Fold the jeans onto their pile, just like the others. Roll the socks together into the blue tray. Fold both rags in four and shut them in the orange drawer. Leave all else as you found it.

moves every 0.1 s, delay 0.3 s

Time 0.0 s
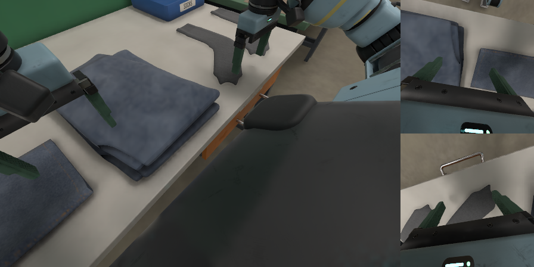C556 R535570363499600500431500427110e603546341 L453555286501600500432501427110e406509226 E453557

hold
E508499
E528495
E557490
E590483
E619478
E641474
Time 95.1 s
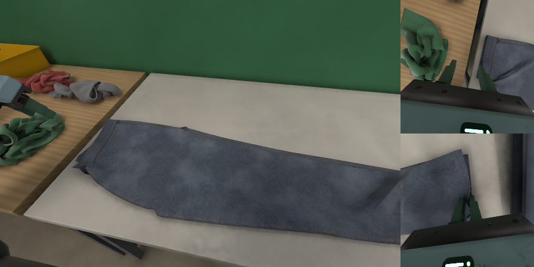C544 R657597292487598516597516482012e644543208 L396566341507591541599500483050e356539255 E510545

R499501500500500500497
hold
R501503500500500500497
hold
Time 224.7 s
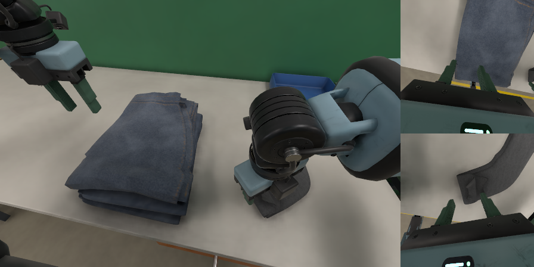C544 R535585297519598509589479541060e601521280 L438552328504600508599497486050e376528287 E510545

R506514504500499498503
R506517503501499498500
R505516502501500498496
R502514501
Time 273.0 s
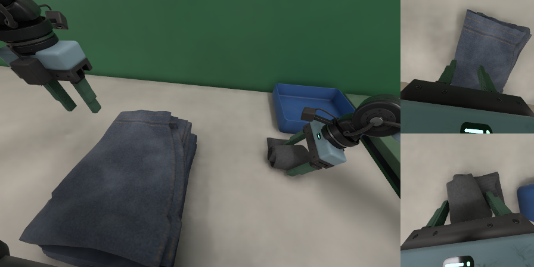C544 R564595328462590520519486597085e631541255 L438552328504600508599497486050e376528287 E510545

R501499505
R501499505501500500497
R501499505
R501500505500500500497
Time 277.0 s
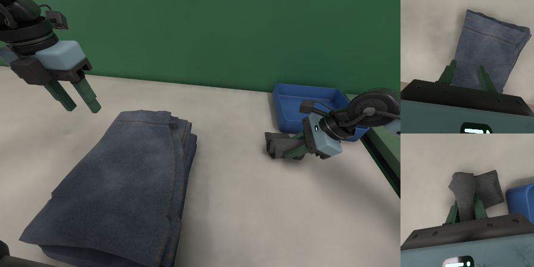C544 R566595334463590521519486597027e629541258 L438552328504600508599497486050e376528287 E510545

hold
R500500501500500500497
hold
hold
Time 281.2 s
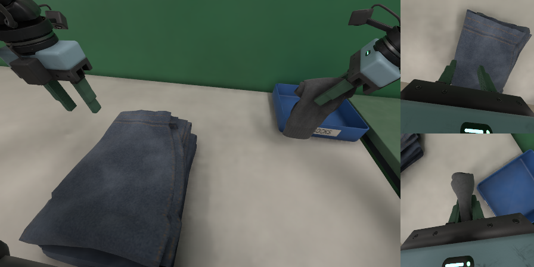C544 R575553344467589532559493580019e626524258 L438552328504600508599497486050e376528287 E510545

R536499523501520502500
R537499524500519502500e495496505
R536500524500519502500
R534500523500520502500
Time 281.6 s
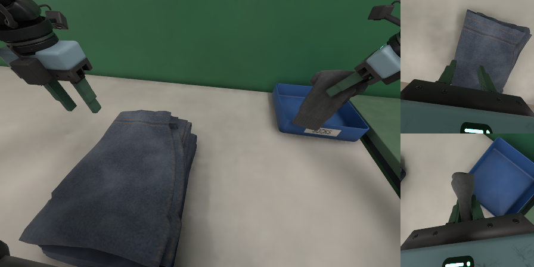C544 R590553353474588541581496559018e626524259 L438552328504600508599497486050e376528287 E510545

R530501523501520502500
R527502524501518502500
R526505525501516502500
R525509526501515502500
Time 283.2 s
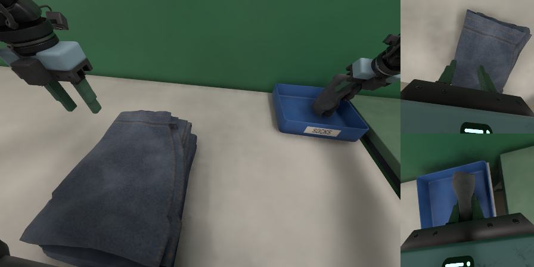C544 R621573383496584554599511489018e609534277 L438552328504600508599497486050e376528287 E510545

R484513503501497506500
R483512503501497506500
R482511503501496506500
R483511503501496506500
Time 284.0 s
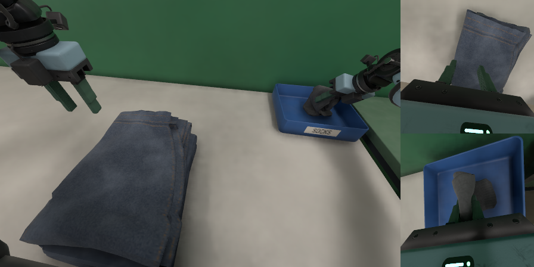C544 R608584385476580555596528501018e607542279 L438552328504600508599497486050e376528287 E510545

R482510503502496507500
R482509503501496506500
R483509503501497506500
R489505502501498504500
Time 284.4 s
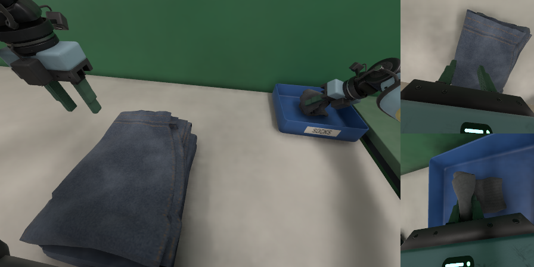C544 R601588386465576555592537508018e604546280 L438552328504600508599497486050e376528287 E510545

hold
hold
hold
R506499498500501499500
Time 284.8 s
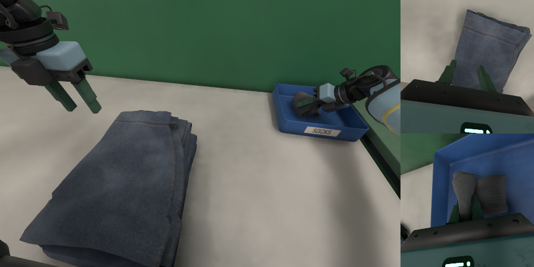C544 R596591387459573554590542511018e601549282 L438552328504600508599497486050e376528287 E510545

R511498496501501498500
R514498496502501498500
R512499497502501498500
R510499498501502497500
R509500499500503496515
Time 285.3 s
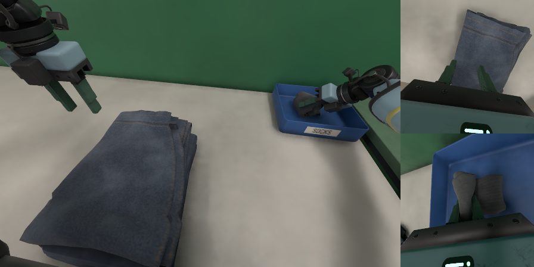C544 R599590386461573555591540511018e605548279 L438552328504600508599497486050e376528287 E510545

R508500500499503496500
R509500500499503496532
R508500499499503495500
R508500499499503495513
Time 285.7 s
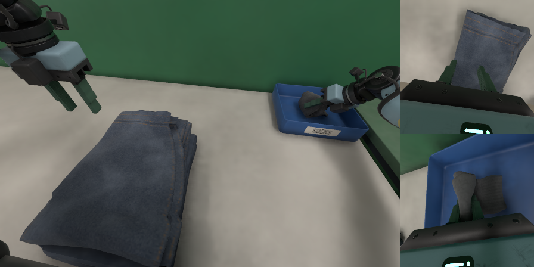C544 R603590385466575557593536508026e608548278 L438552328504600508599497486050e376528287 E510545

R508500499499504494500
R509501499498504493510
R510502498498505493500
R510501497498505493510
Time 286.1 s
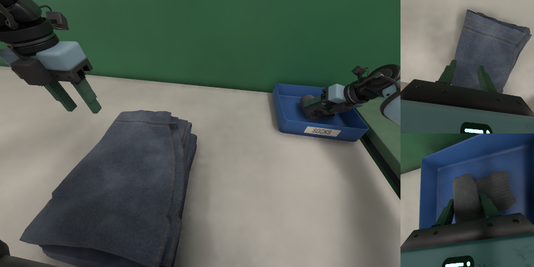C544 R607590385474578558596529503060e610546277 L438552328504600508599497486050e376528287 E510545

R511501497498505492500
R509501498498505493500
R505501499498503496500
R502500499499501498500
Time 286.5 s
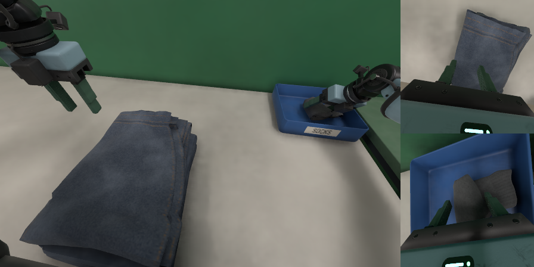C544 R611590384487581557598519495080e611544276 L438552328504600508599497486050e376528287 E510545

hold
R500500500
hold
hold
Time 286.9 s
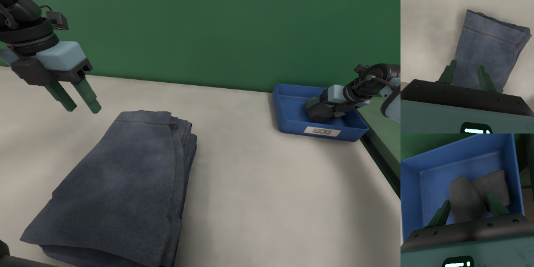C544 R613591384494583556599513491080e611543276 L438552328504600508599497486050e376528287 E510545

hold
hold
R497500500499503496509e499493500
R495500500498505492518
R494500500497506489500
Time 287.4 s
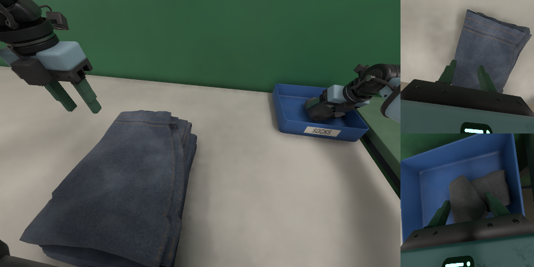C544 R613591384494583556599513491080e611543276 L438552328504600508599497486050e376528287 E510545

R497501499497507489500
R498501499497506492500
R498502498497504494500
R499503498498504494500
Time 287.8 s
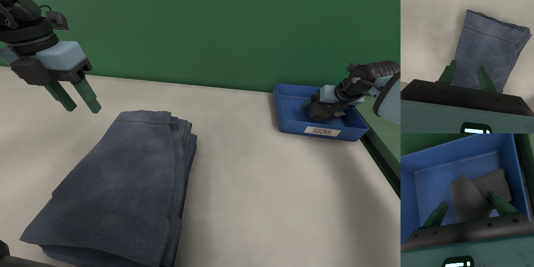C544 R612591384511584553598498482098e609538278 L438552328504600508599497486050e376528287 E510545

R499503499498504494500
R500504499498503494500
R501504498498503495500
R500503499499502497500
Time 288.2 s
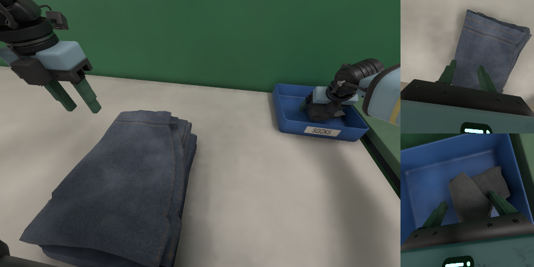C544 R611592383522585549596489476098e605537280 L438552328504600508599497486050e376528287 E510545

hold
hold
hold
hold
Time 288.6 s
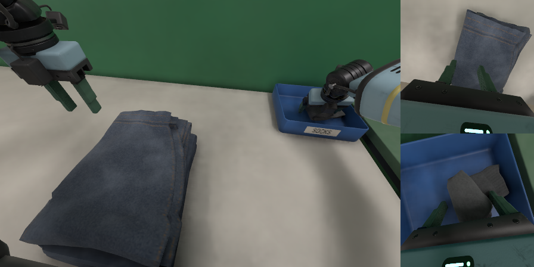C544 R611593383527584547595484473098e604537281 L438552328504600508599497486050e376528287 E510545

R502500499500500500497
R505499498
R507498498500500499497
R506498499
R505499499500500500497
R505500498
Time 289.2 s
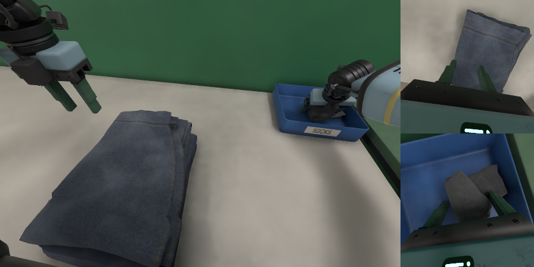C544 R613592382528584547595484473093e605537280 L438552328504600508599497486050e376528287 E510545

R506500498500500500497
R506500499
R506500499500500500497
R505500498
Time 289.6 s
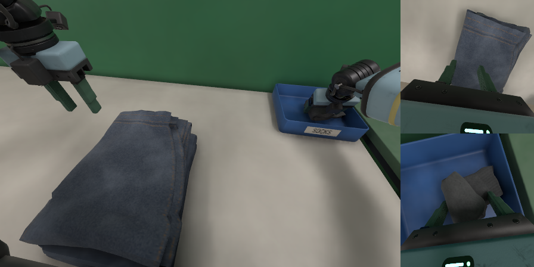C544 R615592381528584547595484473087e606537279 L438552328504600508599497486050e376528287 E510545

R505500498500500500497
R505499499
R506500499500500500497
R506500498
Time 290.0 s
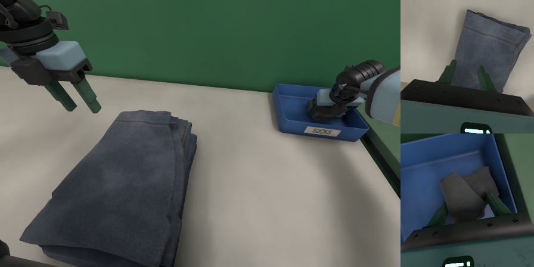C544 R617592381528584547595484473081e607537278 L438552328504600508599497486050e376528287 E510545

R503500499500500500497
hold
R500500500500500500497
hold
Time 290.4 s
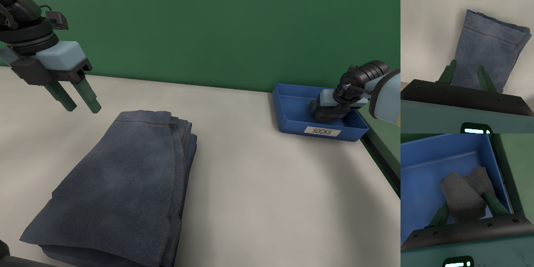C544 R619592380528584547595484473075e608537278 L438552328504600508599497486050e376528287 E510545

R500500500500500500497
R500500500
R500500500500500500497
hold
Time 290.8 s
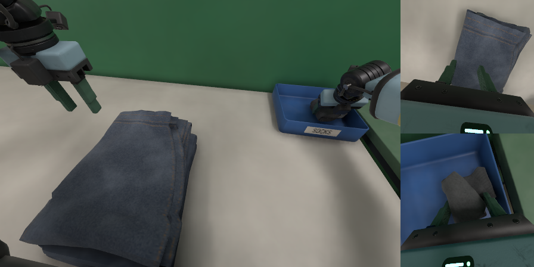C544 R619592380528584547595484474069e608537278 L438552328504600508599497486050e376528287 E510545

R500500500500500500497
hold
R500500500500500500497
hold
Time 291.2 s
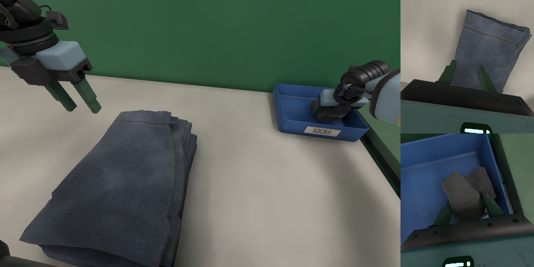C544 R619592380527584547595484474063e608537278 L438552328504600508599497486050e376528287 E510545

R500500500500500500497
hold
R500500500500500500497
hold
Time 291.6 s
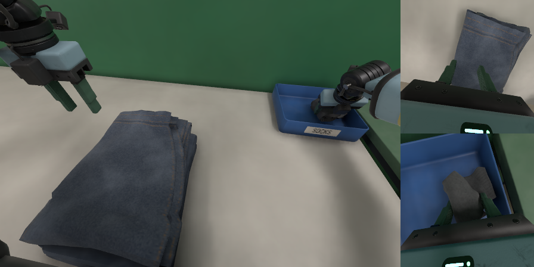C544 R619592380527584547595484474057e608537278 L438552328504600508599497486050e376528287 E510545

R501500500500500500497
hold
R500500500500500500497
hold
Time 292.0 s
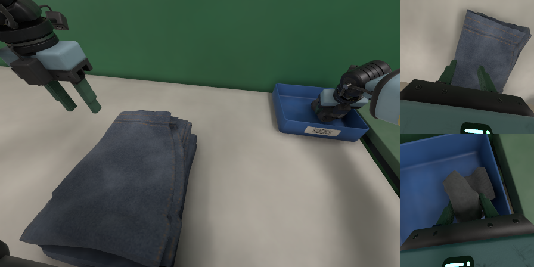C544 R619592380527584547595484474051e608537278 L438552328504600508599497486050e376528287 E510545

R500501500500500500497
hold
R500500500500500500497
R500500500
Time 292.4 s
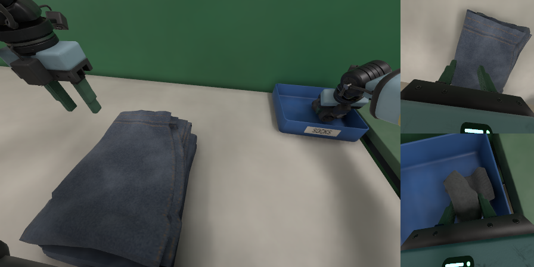C544 R619592380527584547595484474046e608537278 L438552328504600508599497486050e376528287 E510545

R500500500500500500497
hold
R500500500500500500497
hold
